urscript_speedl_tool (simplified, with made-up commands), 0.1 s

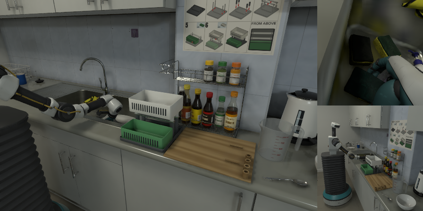R -352 676 1183, 0 99 -13, -65 10 76, 69, tips 15 5 124, 23 89 126, 6 89 125, -10 40 66, -22 39 59. Base. Camera 1376, 0 38 92, 100 1 0

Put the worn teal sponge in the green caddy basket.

speedl(in_tool([0.000, 0.000, 0.000, 0.00, 0.00, 0.00]), a=5)
rq_move(133)
set_thumb([0.000, 0.000, 0.000])
set_index([0.000, 0.000, 0.000])
set_middle([0.000, 0.000, 0.000])
set_ring([0.000, 0.000, 0.000])
set_little([0.000, 0.000, 0.000])
set_base([0.000, 0.000, 0.00])
